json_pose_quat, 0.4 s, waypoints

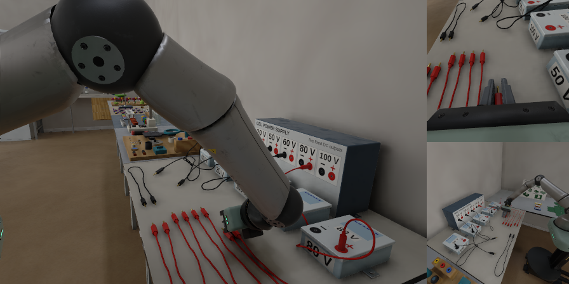R 602 -67 21, 15 77 -62, 98 -19 0, 14. Base. Camera 236 -508 375, 55 80 -25, 83 -56 3
{"arm": {"position": [0.602, -0.067, 0.021], "rotation": [0.278, -0.694, -0.571, -0.339], "gripper": 0.014}, "base": [0.000, 0.000, 0.000]}

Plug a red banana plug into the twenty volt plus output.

{"arm": {"position": [0.602, -0.067, 0.019], "rotation": [0.277, -0.694, -0.571, -0.339], "gripper": 0.000}}
